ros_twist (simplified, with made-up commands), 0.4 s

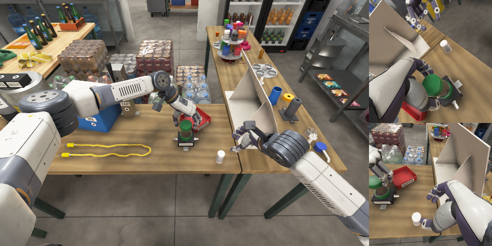R 530 -107 144, 9 49 -87, 98 -19 0, 46, tips 15 16 124, 24 77 125, 6 77 125, -10 40 66, -21 39 60. L 609 89 116, -1 1 -100, -4 100 1, 62, tips 15 -8 124, 24 -85 125, 6 -85 125, -10 -40 66, -21 -39 59. Base. Head 10 48. Camera 128 14 661, 67 11 -74, 17 -99 0

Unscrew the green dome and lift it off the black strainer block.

right_twist: {linear: {x: 0.000, y: 0.000, z: 0.000}, angular: {x: 0.00, y: 0.00, z: 0.00}}
right_gripper: {position: 0.045}
right_thumb: {thumb_x: 0.000, thumb_y: 0.000, thumb_z: 0.000}
right_index: {index_x: 0.000, index_y: 0.000, index_z: 0.000}
right_middle: {middle_x: 0.000, middle_y: 0.000, middle_z: 0.000}
right_ring: {ring_x: 0.000, ring_y: 0.000, ring_z: 0.000}
right_little: {little_x: 0.000, little_y: 0.000, little_z: 0.000}
left_twist: {linear: {x: 0.002, y: 0.000, z: 0.000}, angular: {x: -0.03, y: 0.00, z: -1.71}}
left_gripper: {position: 0.056}
left_thumb: {thumb_x: 0.000, thumb_y: -0.014, thumb_z: 0.000}
left_index: {index_x: 0.000, index_y: 0.012, index_z: 0.000}
left_middle: {middle_x: -0.001, middle_y: 0.013, middle_z: 0.000}
left_ring: {ring_x: 0.000, ring_y: 0.000, ring_z: 0.000}
left_little: {little_x: 0.000, little_y: 0.000, little_z: 0.000}
cmd_vel: {linear: {x: 0.000, y: 0.000}, angular: {z: 0.000}}
head: {pan: 0.00, tilt: 0.00}
